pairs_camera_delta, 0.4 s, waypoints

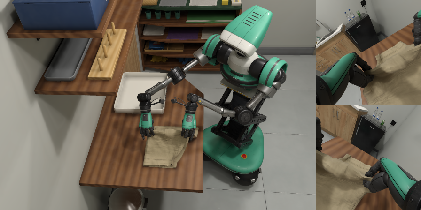R -33 169 1839, 22 75 62, -12 65 -75, 5, tips 16 30 124, 21 47 125, 4 52 123, -12 48 120, -28 88 109. L 148 171 1819, -10 74 67, 11 -66 75, 4, tips 17 -32 123, 22 -48 125, 4 -53 122, -13 -48 122, -27 -85 110. Base. Camera 1552, -7 -70 -71

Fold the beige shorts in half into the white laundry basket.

R: position x=-1 y=-15 z=-14 rotation rx=+0.7 ry=+0.1 rz=-0.1 grip=-5 thumb thumb_x=+3 thumb_y=+30 thumb_z=-12 index index_x=-2 index_y=-16 index_z=-8 middle middle_x=+1 middle_y=-4 middle_z=-2 ring ring_x=+0 ring_y=-1 ring_z=-1 little little_x=+1 little_y=+0 little_z=+0 | L: position x=-1 y=-14 z=-14 rotation rx=-0.1 ry=+0.1 rz=-0.1 grip=-4 thumb thumb_x=+2 thumb_y=-27 thumb_z=-11 index index_x=-3 index_y=+18 index_z=-9 middle middle_x=+0 middle_y=+2 middle_z=-1 ring ring_x=+1 ring_y=+0 ring_z=-1 | base forward=+0 left=+0 turn_left=+0.0
